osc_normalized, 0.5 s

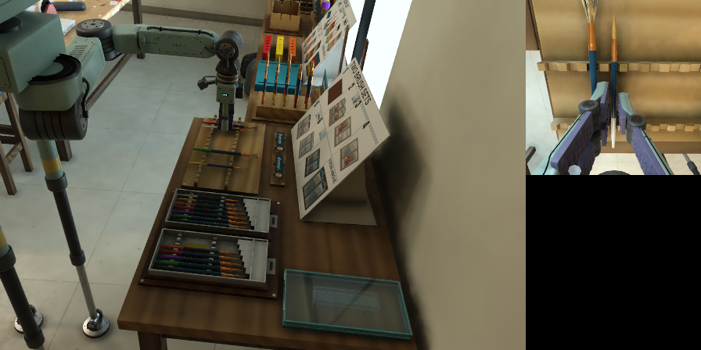R 544 362 839, 0 0 -100, 0 -100 0, 9. Base. Camera 661 -756 1517, 1 79 -61, 99 6 10

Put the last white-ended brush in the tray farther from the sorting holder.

[-0.002, 0.000, -0.009, 0.000, 0.000, 0.000, 0.99, 0.000, 0.000, 0.000]
